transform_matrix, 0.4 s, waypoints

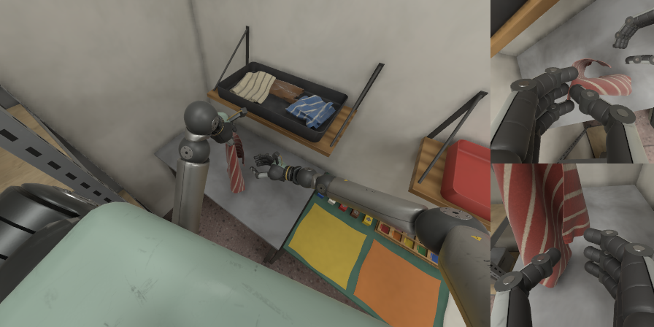R 559 161 174, 15 92 -37, 99 -17 0, 27, tips 0 -23 145, 23 22 147, 0 22 146, -23 22 147. L 519 258 372, 61 6 -79, -56 -68 -48, 0, tips 0 6 143, 23 -3 144, 0 -11 147, -23 -3 144. Base. Head 23 54. Camera 122 29 827, 53 22 -82, 39 -92 0
right matrix: 0.066 0.986 0.155 0.559 0.361 -0.168 0.917 0.161 0.930 -0.005 -0.367 0.174; gripper: 0.027; thumb: 0.000 -0.023 0.145; index: 0.023 0.022 0.147; middle: 0.000 0.022 0.146; ring: -0.023 0.022 0.147
left matrix: 0.565 -0.557 0.608 0.519 -0.734 -0.677 0.062 0.258 0.377 -0.481 -0.791 0.372; gripper: 0.000; thumb: 0.000 0.006 0.143; index: 0.023 -0.003 0.144; middle: 0.000 -0.011 0.147; ring: -0.023 -0.003 0.144
base: 0.000 0.000 0.000
head: 0.397 0.950

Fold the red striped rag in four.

right matrix: 0.066 0.986 0.155 0.559 0.361 -0.168 0.917 0.160 0.930 -0.005 -0.367 0.174; gripper: 0.028; thumb: 0.000 -0.024 0.145
left matrix: 0.566 -0.557 0.608 0.519 -0.733 -0.677 0.062 0.258 0.377 -0.481 -0.791 0.372; thumb: 0.000 -0.001 0.139; middle: 0.000 -0.003 0.143; ring: -0.023 -0.003 0.143
head: 0.395 0.948
